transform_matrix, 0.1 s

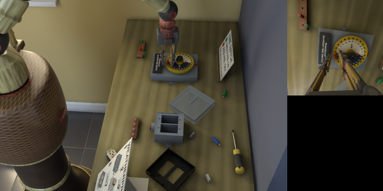R 580 401 936, 0 0 -100, 98 20 0, 26. Base. Camera 699 -813 2055, -13 66 -74, 99 14 -5
matrix: -0.196 0.981 -0.004 0.580 0.981 0.196 0.001 0.401 0.002 -0.004 -1.000 0.936; gripper: 0.026
base: 0.000 0.000 0.000

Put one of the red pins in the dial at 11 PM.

matrix: -0.195 0.981 -0.003 0.580 0.981 0.195 0.003 0.401 0.003 -0.003 -1.000 0.940
